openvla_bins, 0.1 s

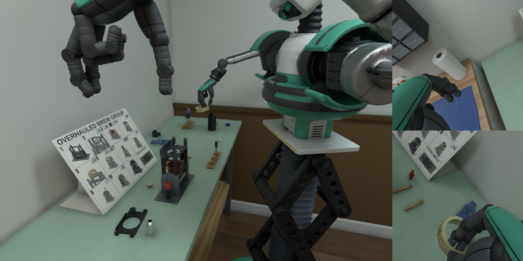R 60 -135 1256, 14 94 30, -98 16 -5, 2, tips 15 39 124, 24 55 126, 6 56 125, -10 43 56, -22 42 51. L -86 -58 298, 2 94 35, 100 2 -9, 80, tips 15 1 124, 24 -94 126, 7 -95 126, -10 -40 66, -22 -39 59. Base. Camera 551, -2 -94 -35

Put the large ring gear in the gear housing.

122 112 121 127 132 127 0 128 128 128 128 128 128 128 128 128 128 128 128 128 128 128 128 128 128 128 128 128 214 128 128 128 128 128 128 128 128 128 128 128 128 128 128 128 128 128 128
